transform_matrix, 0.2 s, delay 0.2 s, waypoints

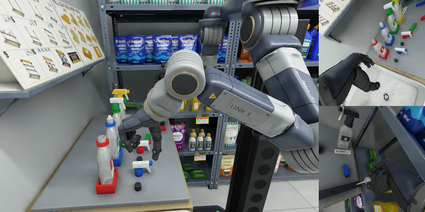R 316 -529 248, 0 1 -100, 77 -64 0, 19, tips 15 29 124, 24 64 125, 6 63 125, -10 40 66, -21 39 60. L 408 310 301, 0 0 -100, -81 59 0, 57, tips 15 -11 125, 24 -83 126, 6 -83 126, -10 -40 66, -21 -39 59. Base. Camera 384 679 563, -5 -93 -36, -100 5 -1
right matrix: 0.635 0.772 0.002 0.316 0.772 -0.635 0.007 -0.529 0.007 -0.002 -1.000 0.248; gripper: 0.019; thumb: 0.015 0.029 0.124; index: 0.024 0.064 0.125; middle: 0.006 0.063 0.125; ring: -0.010 0.040 0.066; little: -0.021 0.039 0.060
left matrix: -0.591 -0.806 0.000 0.408 -0.806 0.591 0.002 0.310 -0.002 0.001 -1.000 0.301; gripper: 0.057; thumb: 0.015 -0.011 0.125; index: 0.024 -0.083 0.126; middle: 0.006 -0.083 0.126; ring: -0.010 -0.040 0.066; little: -0.021 -0.039 0.059
base: 0.000 0.000 0.000

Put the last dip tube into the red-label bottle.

right matrix: 0.636 0.772 -0.005 0.316 0.772 -0.636 0.004 -0.529 0.000 -0.007 -1.000 0.239; gripper: 0.007; thumb: 0.015 0.034 0.124; index: 0.024 0.056 0.125; middle: 0.006 0.056 0.125; ring: -0.010 0.041 0.066; little: -0.021 0.040 0.060
left matrix: -0.591 -0.806 0.000 0.408 -0.806 0.591 0.001 0.310 -0.001 0.001 -1.000 0.301; little: -0.021 -0.039 0.060
base: 0.000 0.000 -0.001
